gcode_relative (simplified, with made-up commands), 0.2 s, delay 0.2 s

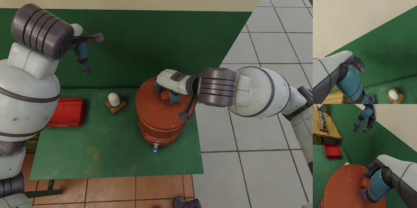R 545 -41 363, 6 2 -100, 91 40 6, 23, tips 21 34 153, 30 79 155, 6 77 154. L 728 199 435, 0 0 -100, -100 0 0, 81, tips 21 -8 153, 30 -109 155, 6 -109 154. Camera 286 99 925, 39 -16 -91, -29 -95 4

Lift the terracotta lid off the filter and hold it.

T1 G91 G1 X0.0 Y0.0 Z0.0 A0.0 B0.0 C0.0 S7.8
T1 M100 (thumb) -0.1 7.6 -0.9
T1 M100 (index) 0.0 -5.7 -0.9
T1 M100 (middle) 0.0 3.0 -0.6
T2 G91 G1 X0.0 Y0.0 Z0.0 A0.0 B0.0 C0.0 S79.5
T2 M100 (index) 0.0 2.2 0.0
